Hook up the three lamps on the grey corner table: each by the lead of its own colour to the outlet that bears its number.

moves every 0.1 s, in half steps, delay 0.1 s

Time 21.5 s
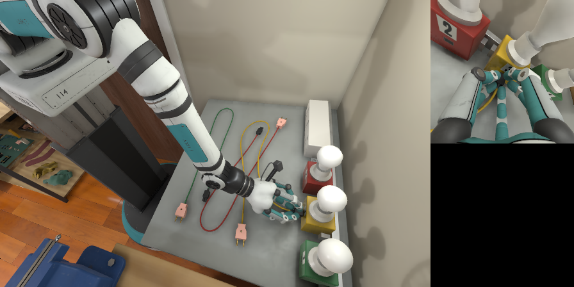C551 R536648293582550474457526414023t500481647i518494647m511515647r487516647l480494647e452521327

R502496499t500499500i501500500m501501500r500504501l498498500
R498492501t500496500i504499500m503503500r499504499l496497500
R490492503t500499500i502500500m501501500r500501499l500500499
R484488502t500495500i505498500m503504500r498503499l498500499
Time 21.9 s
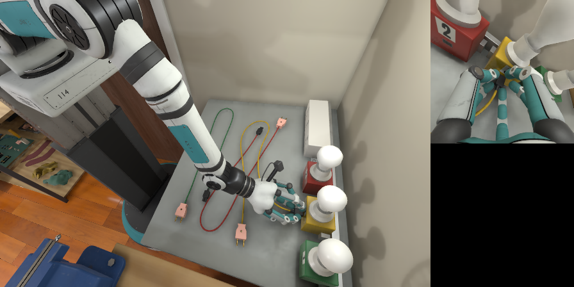C551 R537647293583549474458527413032t500477647i521493646m513518647r485521648l475491647e452521327

R482488503t500493500i507498500m504506500r497504499l496499499
Rt500490500i510497500m506508500r495506499l492498500
R494498502t500492500i509497500m505508500l492498500
Rm504505500
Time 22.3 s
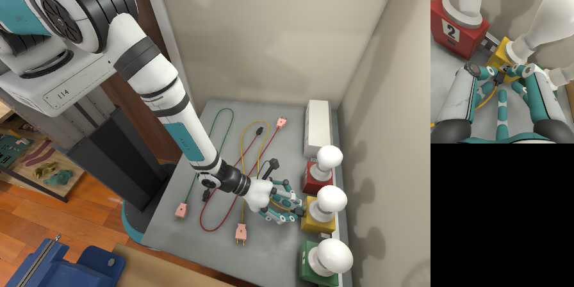C551 R534646294583549474458527413046t500468647i529491646m518524647r482526646l471490647e452519327

Rr498502500
R496494501t500499500
R489482511500498500500t500496500i504499500m502503500r497504500l496499500
R484470525501494504500t500492500i507498500m504506500r495506500l493498500
